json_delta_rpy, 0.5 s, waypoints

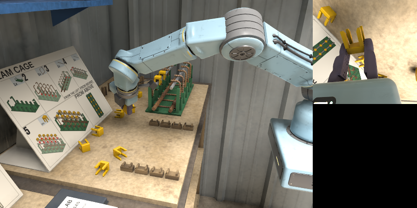R 679 114 97, 14 -38 -91, -82 48 -33, 25. Base. Camera 376 880 468, 24 -89 -39, -97 -26 0

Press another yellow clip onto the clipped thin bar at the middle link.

{"arm": {"position": {"x": -9.4, "y": -83.6, "z": 66.3}, "rotation": {"roll": 9.4, "pitch": -31.6, "yaw": -11.1}, "grip": 0.00}}
